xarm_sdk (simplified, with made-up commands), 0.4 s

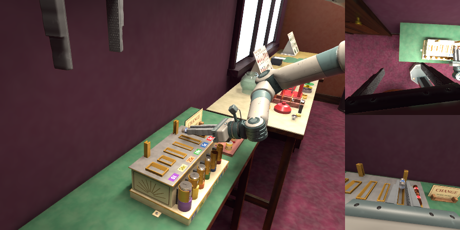R 646 -172 177, 93 -19 -31, -20 -98 0, 21. L 687 375 585, 0 0 -100, 0 -100 0, 128. Base. Camera 431 725 673, 29 -86 -43, -94 -33 4
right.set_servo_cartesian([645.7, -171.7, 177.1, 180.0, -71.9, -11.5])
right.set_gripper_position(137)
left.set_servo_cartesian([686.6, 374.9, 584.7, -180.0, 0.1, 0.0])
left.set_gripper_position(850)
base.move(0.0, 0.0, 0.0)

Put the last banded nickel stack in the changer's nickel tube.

right.set_servo_cartesian([620.3, -166.1, 200.3, 180.2, -51.9, -11.7])
right.set_gripper_position(0)
left.set_servo_cartesian([685.9, 375.0, 585.1, -180.0, 0.1, 0.0])
